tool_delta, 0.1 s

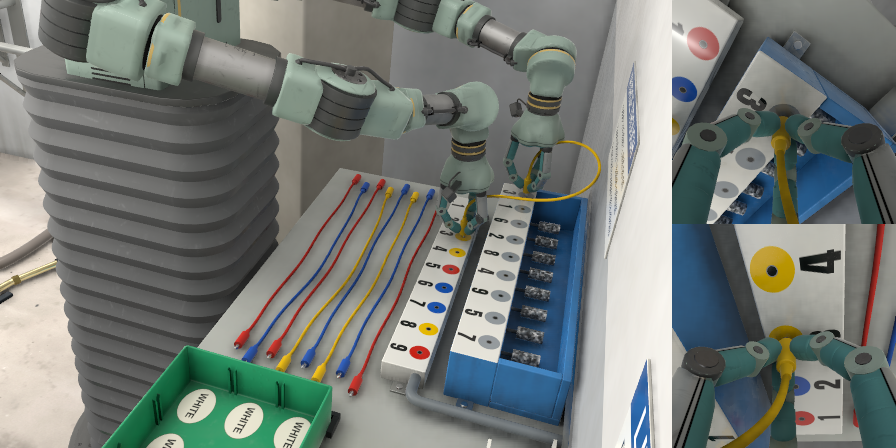R 267 671 1115, 10 99 3, -51 3 86, 7, tips 0 -11 145, 12 7 145, -9 5 144. L 395 618 1196, 1 100 0, 70 -1 71, 7, tips 0 10 145, 11 -5 146, -12 -5 145. Base. Camera 730, 2 52 85, 100 -4 0

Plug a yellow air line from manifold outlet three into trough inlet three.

R503501518500498500504t500520488i474485481m524487482 L501500517500500500499t500482490i476513483m525513483 B500500500
